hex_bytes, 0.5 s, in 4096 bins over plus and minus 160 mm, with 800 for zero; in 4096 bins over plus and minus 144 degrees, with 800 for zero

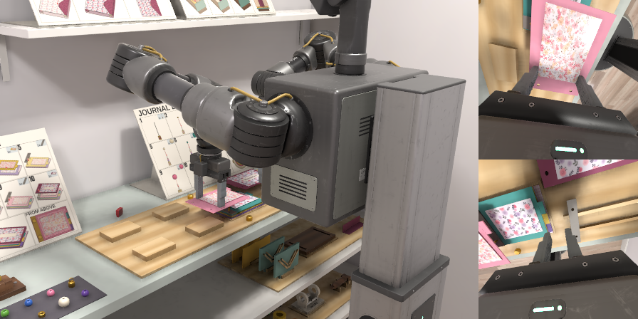R 90 563 1499, 0 100 0, 67 0 74, 27. L -72 561 1327, 0 100 0, 74 0 -67, 74. Base. Camera 1466, 0 32 95, 100 -1 0

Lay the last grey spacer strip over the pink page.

7B19997FF800800800C11C896E580380080080061F800800800
